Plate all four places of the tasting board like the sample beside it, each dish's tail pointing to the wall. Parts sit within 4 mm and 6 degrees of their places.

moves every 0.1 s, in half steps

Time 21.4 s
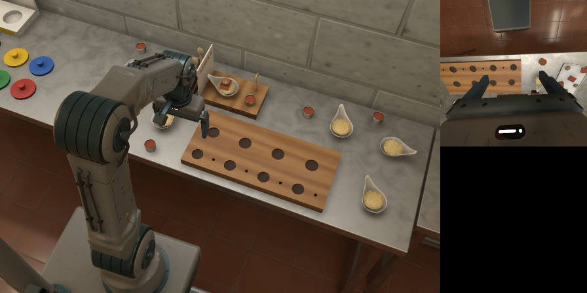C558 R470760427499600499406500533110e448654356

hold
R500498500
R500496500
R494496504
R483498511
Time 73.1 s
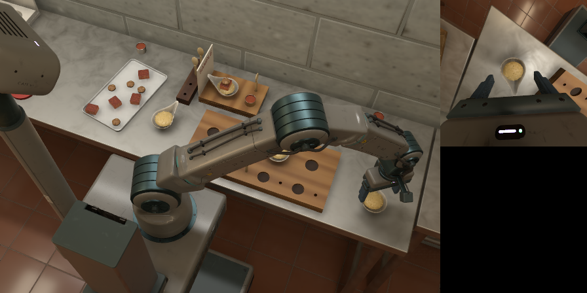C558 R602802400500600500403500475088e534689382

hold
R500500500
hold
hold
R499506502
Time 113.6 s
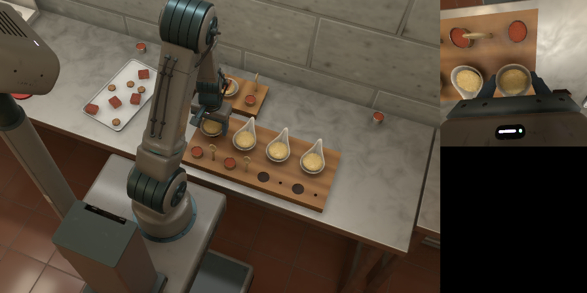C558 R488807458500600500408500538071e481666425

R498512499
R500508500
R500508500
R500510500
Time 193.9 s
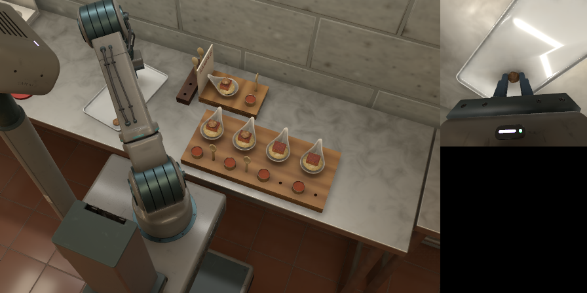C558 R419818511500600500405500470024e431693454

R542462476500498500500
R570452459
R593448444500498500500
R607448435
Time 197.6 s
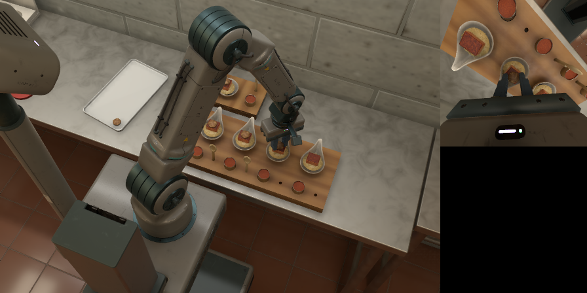C558 R537801440500600500408500462024e496667416

hold
hold
R500500500500500500514
hold
hold
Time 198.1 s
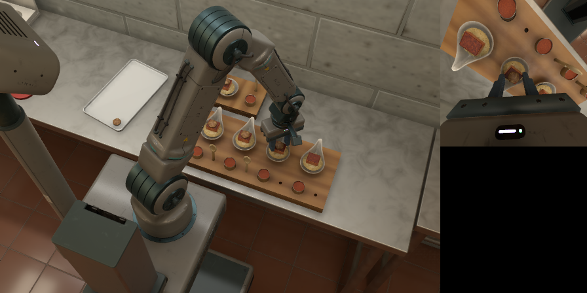C558 R537801440500600500408500462038e496667416

hold
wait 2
R500492500
R500482500
R498470499
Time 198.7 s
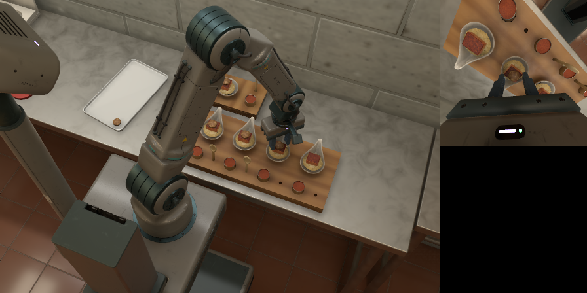C558 R537799440500600500408500462038e495667415

R494462500
R476468506500504500500
R452480513500510500500
R420492522500518500500
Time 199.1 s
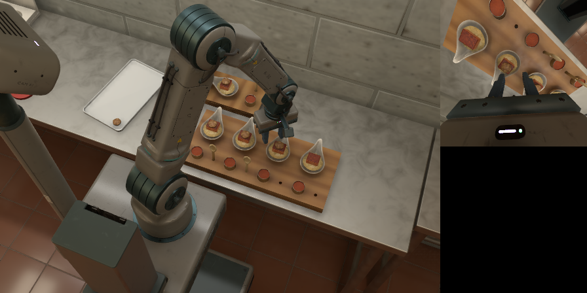C558 R530793441500600500406500467038e489663412

R394498529500524500500
R377500534500526500500
R372500536500528500500
R373500534501528503500
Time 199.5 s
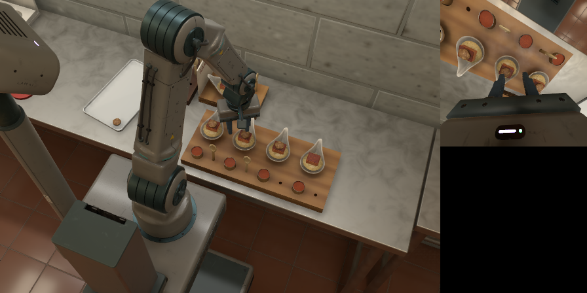C558 R504793448501600500401501486038e475659412

R373500534501528503500e438492504
R373502534501528503500e438496506
R370502535499528502500e442498505
R370502535499528502500
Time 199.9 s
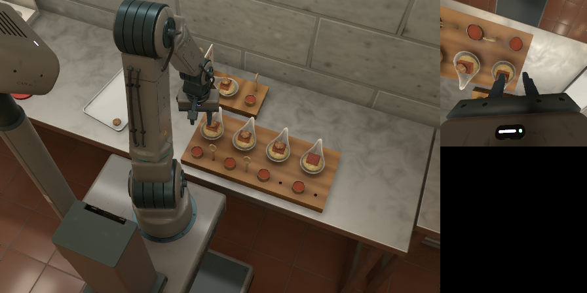C558 R477793455500600499400500507038e462658413

R372506536502528501500
R372516536502528501500
R370528535501528503500
R370536535501528503500
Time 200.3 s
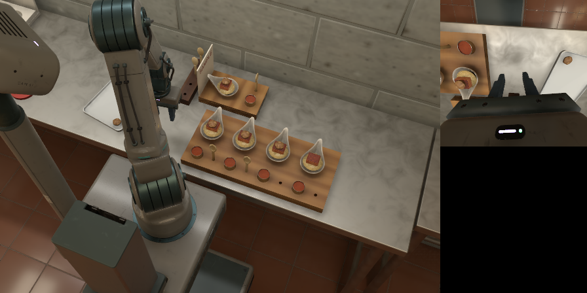C558 R449797463501600500404501527038e450661419

R370542535501528503500
R373544534499528502500
R377542534499528502500
R391538531501524503500
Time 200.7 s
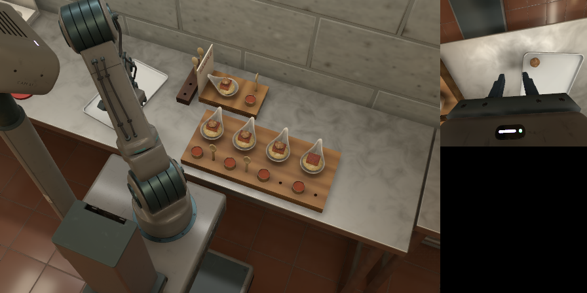C558 R423806470501600499411501546038e432669427

R409534524501520503500
R438526516502514501500
R461518511502508501500
R483510506
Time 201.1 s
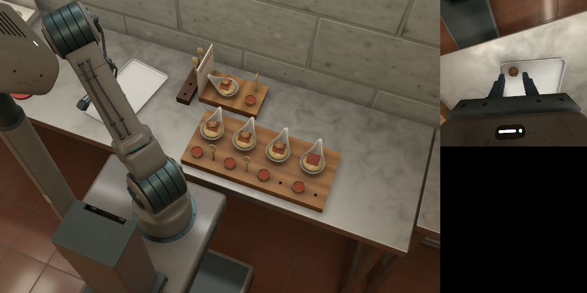C558 R411812473500600500416500554038e421676430

R494504504499502502500
hold
hold
hold
R503506499
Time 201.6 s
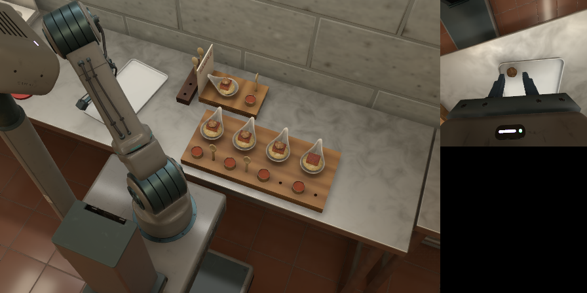C558 R411812473500600500416500555038e421676431

R502512501
R502522501
R500526500
R500526500
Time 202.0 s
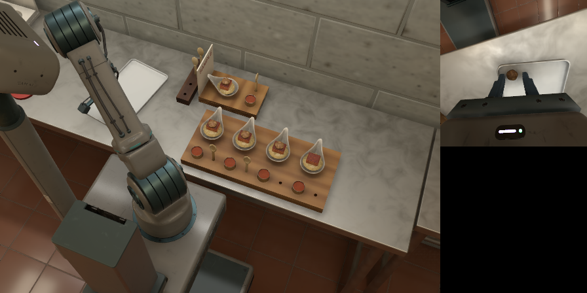C558 R411817473500600500416500555038e420679434

R500520500
R502512501
R500506500
hold
R500500500500500500484
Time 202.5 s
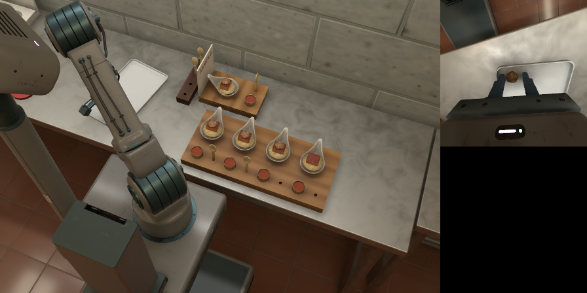C558 R411819473500600500416500555038e420681436

hold
hold
hold
hold
hold
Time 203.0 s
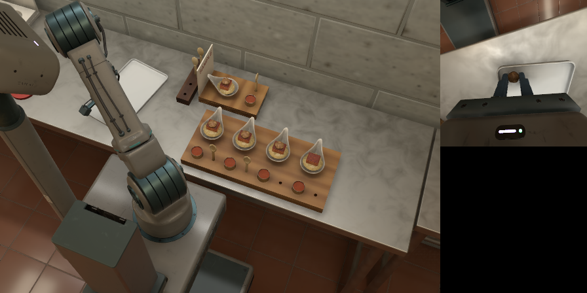C558 R411819473500600500416500555024e420681436

R500494500
R505480498
R523454492
R546428486
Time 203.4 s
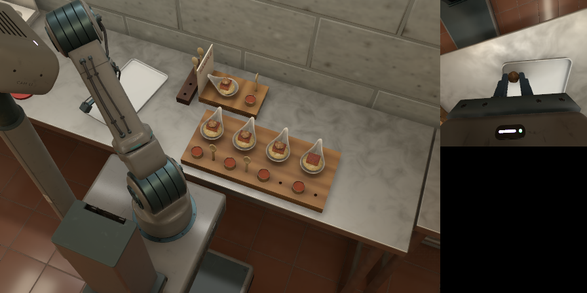C558 R414812472500600500416500555024e422677433

R575412480
R599410472500502500500e568434430
R614426467
R617446464
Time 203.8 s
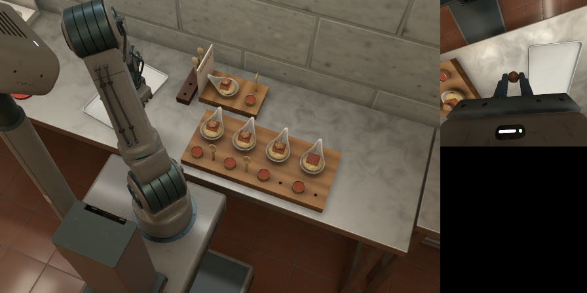C558 R435795466499600500417499555024e436663419

R618472467499502497500
R618490467
R618498467
R619500465498502499500
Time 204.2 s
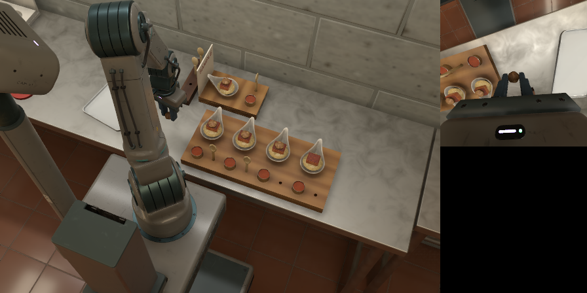C558 R460792459500600500417500556024e449659413

R621500466
R618500467501502498500
R618500467501502498500
R619500465
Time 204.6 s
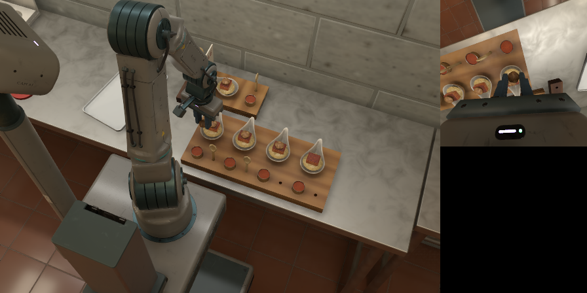C558 R485792452499600500418499557024e460658413

R618502467498502499500
R616502466
R618500467499502497500
R619500465
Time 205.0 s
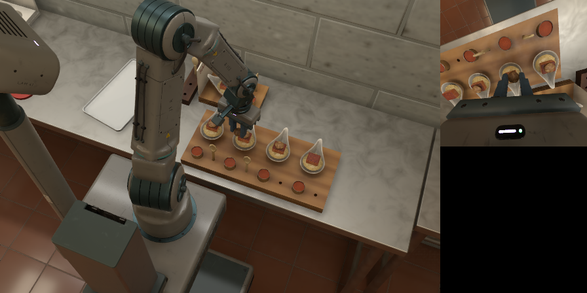C558 R510792445500600500419500558024e471659415

R618500467501502498500
R616500466e554518517
R616498466498502499500
R616498466498504499500
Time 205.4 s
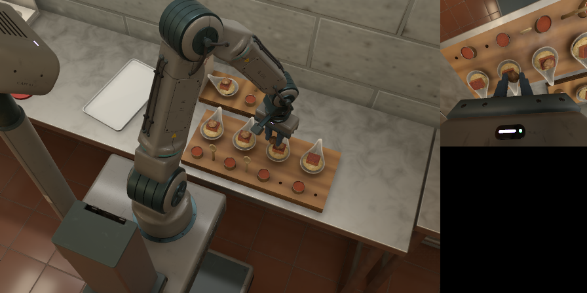C558 R535792438499600500419500559024e483663418

R614500467
R607504467
R590512473
R570520480
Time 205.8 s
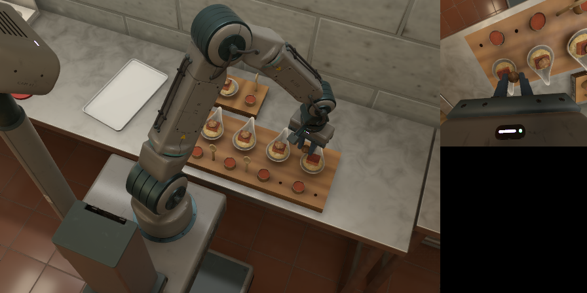C558 R556794431499600500420499560024e497669420

R546522488501502498500
R524520492
R510514497
R504508500
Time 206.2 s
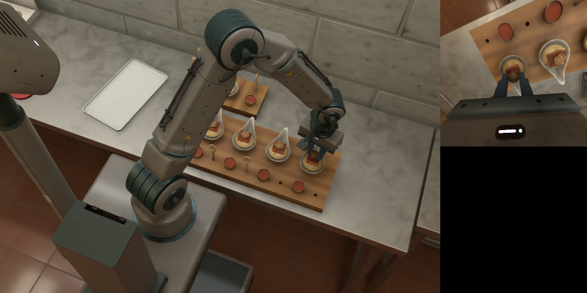C558 R561798430500600500421500561024e503673421

hold
hold
hold
R500506500
R500514500
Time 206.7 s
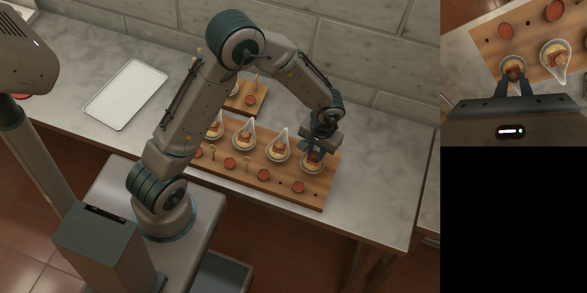C558 R561799430500600500421500561024e504674421

R502516501
R502512501
R500508500
R500506500
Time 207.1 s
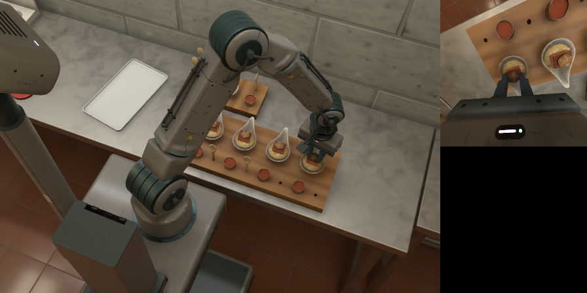C558 R562801430500600500421500561024e505675422

R500504500
hold
hold
R500502500500500500514
hold
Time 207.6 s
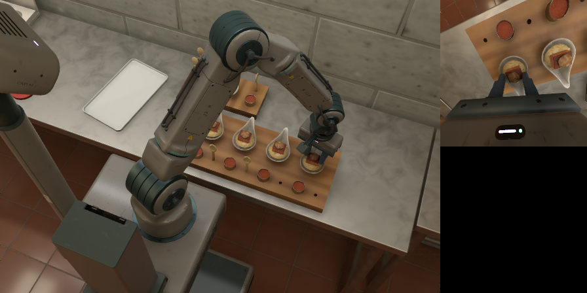C558 R562802430500600500421500561038e506675422

hold
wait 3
R500494500
R500482500
R492454503498496499500
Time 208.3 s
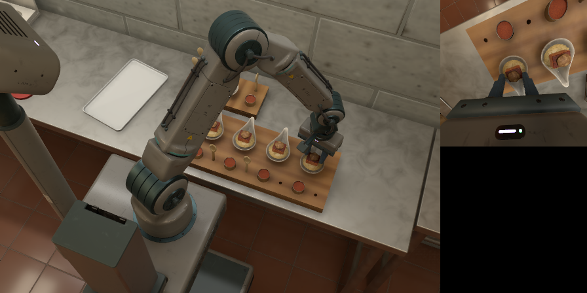C558 R562800430500600500421500561038e505674421

R483428511498492499500
R457410528500480500500
R431408544500466500500
R410420559500456500500
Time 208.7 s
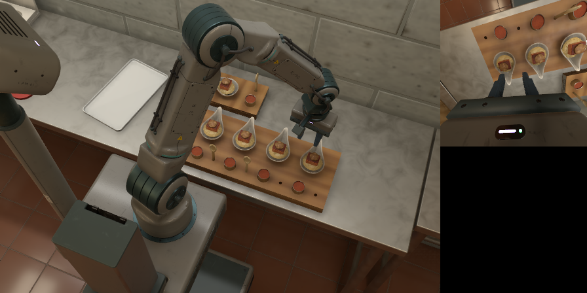C558 R553783436500600500412500548038e491665415

R399442570499450502486
R399466577499448502500
R402486580500448500500
R403496582500446500500
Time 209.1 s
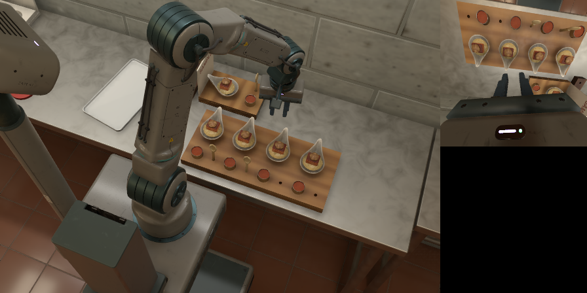C558 R532774451500600500401500513024e478659410

R405500583500446500500
R406500586499448502500
R410500587499448502500
R411500590500446500500e476510534
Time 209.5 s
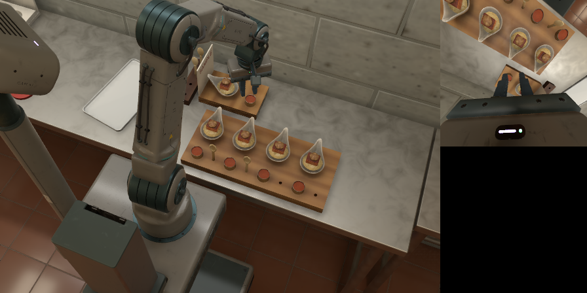C558 R512774469500600499404500473024e473659414

R415500591500446500500
R416498594500448500500
R419500597502448501500
R423500599502448501500
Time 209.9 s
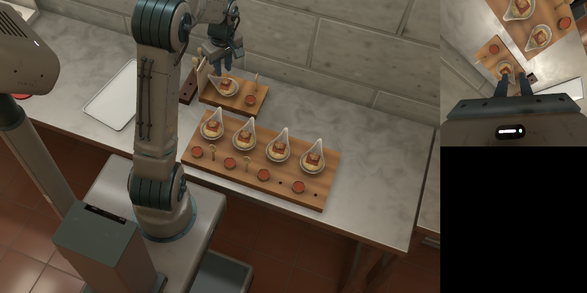C558 R494774489500600500422500438024e469663423

R425500599500448500500
R430500597500450500500
R436504591500454500500
R452518574502464501500
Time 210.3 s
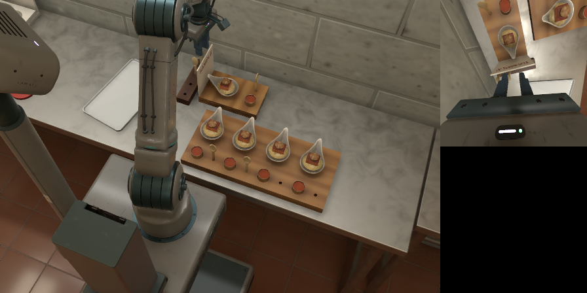C558 R479774510501600499450500414024e467670435

R466534553502474501500
R481550531502484501500
R492558516
R498552506500498500500
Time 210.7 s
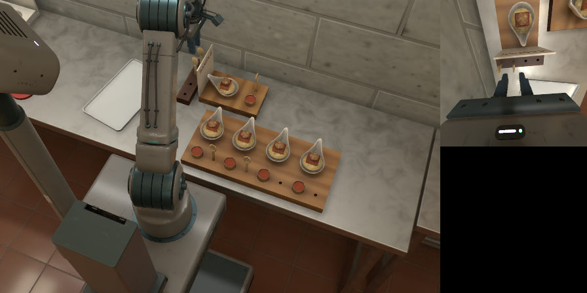C558 R474784518500600500462500408024e467677444

R500540500
R500524500
R500512500
hold
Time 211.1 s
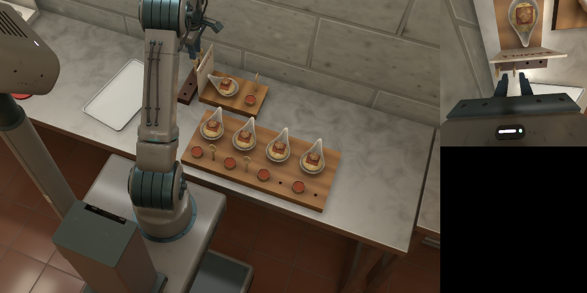C558 R474790518500600500462500408024e467679447

hold
hold
R498508499
R497518501
R497538501e493516517
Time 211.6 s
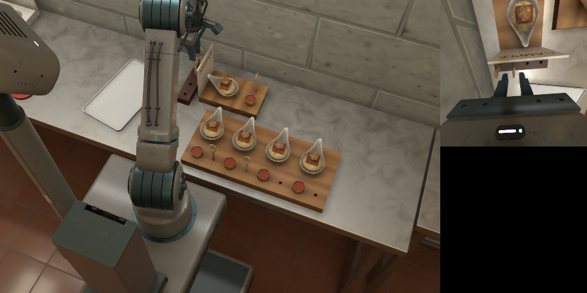C558 R473792518500600500462500408024e467680448

R497552501
R497558501
R500552500
R500540500
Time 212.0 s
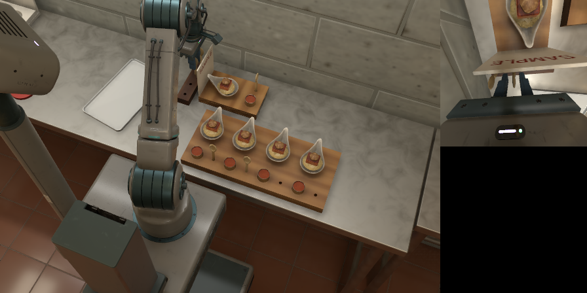C558 R473803518500600499462500408024e467686453

R500528500
R500518500
hold
R500502500
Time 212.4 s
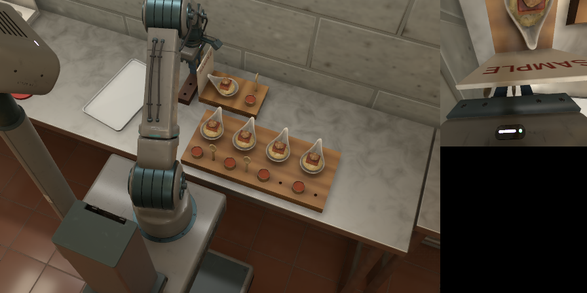C558 R473807518500600500462500408024e467688455

R500500500502500501476
hold
R500498500500500500500
R500500500
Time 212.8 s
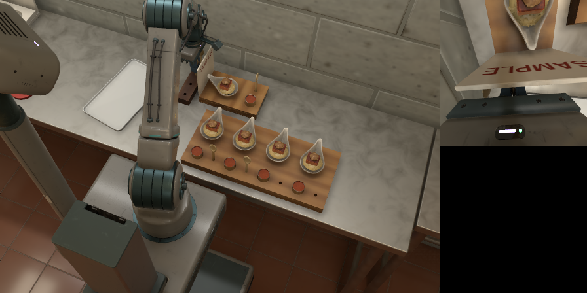C558 R473807518500600500462500408006e467688455

hold
hold
hold
R500494500500500500504
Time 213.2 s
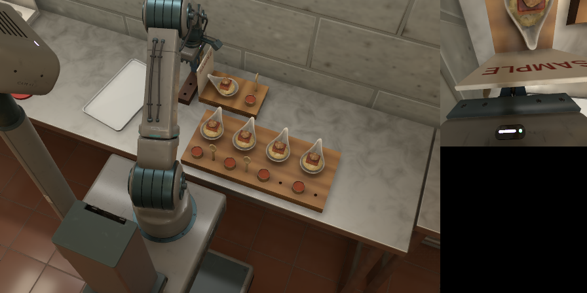C558 R473807518500600500462500408006e467688455

R500488500
R500484500
R500478500
R501454498
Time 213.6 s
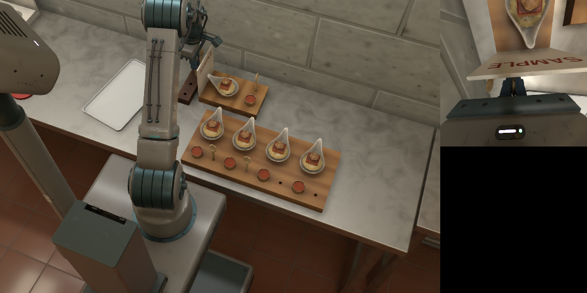C558 R473803518500600500462500408007e467686453

R501428498
R501408498
R500400500
R499398497
